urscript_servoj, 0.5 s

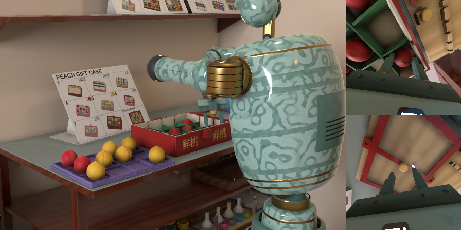R joints 112 41 -109 68 -108 96 -139, 626 -332 97, 0 0 -100, -71 -70 0, 46. L joints 104 -1 -101 91 121 -88 73, 418 -96 56, -8 -9 -99, -69 -72 12, 47. Torso joints 222. Base. Camera -762 1310 523, 69 -69 -22, -70 -71 0
servoj([1.9570, 0.7168, -1.9019, 1.1866, -1.8851, 1.6792, -2.4195]) # right
rq_move(148) # right
servoj([1.8154, -0.0239, -1.7622, 1.5814, 2.1092, -1.5372, 1.2711]) # left
rq_move(145) # left
set_torso([0.222])
set_base([0.000, 0.000, 0.0000])

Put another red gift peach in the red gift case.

servoj([1.9578, 0.7178, -1.9019, 1.1884, -1.8854, 1.6793, -2.4188]) # right
servoj([1.8448, -0.0219, -1.7499, 1.5971, 2.1402, -1.5492, 1.2856]) # left
rq_move(110) # left
set_base([0.000, 0.000, -0.0001])
